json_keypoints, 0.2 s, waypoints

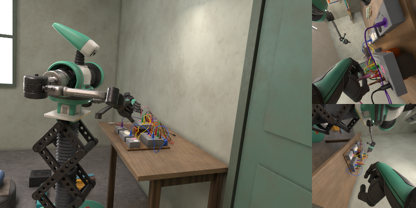R 437 -347 260, 61 40 -68, -46 88 11, 10, tips 17 30 106, 17 65 108, 6 43 74, -10 40 66, -21 39 60. L 401 319 170, 90 -22 -37, 22 98 -4, 0, tips 19 -36 106, 19 -56 107, 7 -45 63, -10 -43 55, -22 -42 51. Base. Camera 629 -1524 545, -7 98 -16, 99 9 9
{"right": {"points": [363.4, -395.7, 341.7, 443.9, -360.3, 258.6, 430.3, -334.2, 261.9], "thumb": [17.1, 29.5, 106.4], "index": [17.5, 64.9, 107.7], "middle": [6.4, 43.4, 74.2], "ring": [-9.8, 40.4, 66.1], "little": [-21.1, 38.8, 59.7]}, "left": {"points": [292.9, 344.9, 214.1, 403.6, 328.9, 169.6, 399.3, 309.1, 170.5], "thumb": [18.7, -35.5, 105.7], "index": [18.6, -56.1, 107.4], "middle": [6.7, -45.5, 62.6], "ring": [-10.0, -43.4, 55.3], "little": [-21.9, -41.7, 50.6]}, "base": [0.0, 0.0, 0.000]}

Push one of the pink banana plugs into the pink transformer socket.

{"right": {"points": [363.5, -395.7, 341.6, 444.1, -360.5, 258.6, 430.3, -334.0, 261.9], "thumb": [16.7, 28.7, 106.4], "index": [17.3, 65.4, 107.2], "middle": [6.3, 43.7, 73.8], "ring": [-9.8, 40.7, 65.5], "little": [-21.3, 39.2, 59.3]}, "left": {"points": [298.1, 342.6, 214.7, 406.0, 327.4, 163.4, 401.6, 307.3, 164.2], "thumb": [20.3, -45.7, 100.8], "index": [21.0, -46.3, 101.5], "middle": [6.8, -45.5, 62.7], "ring": [-10.2, -42.9, 55.2], "little": [-21.9, -42.3, 50.2]}}
